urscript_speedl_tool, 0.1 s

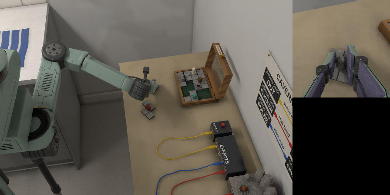R -49 1138 1086, 15 65 75, 98 0 -19, 19. Camera 1976, -4 75 66, 100 6 0

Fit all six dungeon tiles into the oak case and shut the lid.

speedl(in_tool([0.053, 0.010, -0.048, -0.07, 0.01, 0.06]), a=5)
rq_move(226)
